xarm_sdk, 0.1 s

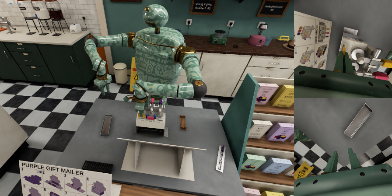R 460 -137 235, -1 0 -100, 100 1 -1, 30. L 442 175 202, 0 0 -100, -86 -51 0, 3. Base. Camera 898 569 858, -60 -46 -66, -62 79 1
right.set_servo_cartesian([459.6, -137.0, 235.2, -179.5, -0.1, 90.4])
right.set_gripper_position(230)
left.set_servo_cartesian([442.2, 174.9, 201.8, 179.9, 0.1, -59.6])
left.set_gripper_position(21)
base.move(0.0, 0.0, 0.0)

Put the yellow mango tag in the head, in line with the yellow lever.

left.set_servo_cartesian([441.8, 175.8, 200.5, 179.9, -1.9, -59.6])
left.set_gripper_position(0)
base.move(0.0, 0.1, 0.0)
